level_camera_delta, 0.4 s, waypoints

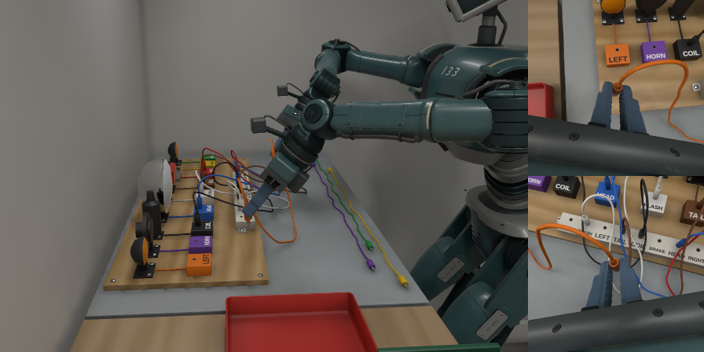R 33 352 1280, -56 79 -24, -50 -9 86, 11. L -23 353 914, -60 80 5, 21 10 97, 11. Base. Camera 494, 0 30 95, 100 0 0

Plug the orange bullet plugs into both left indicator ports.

R474513464484510510489 L460512502514488514489 B500500500
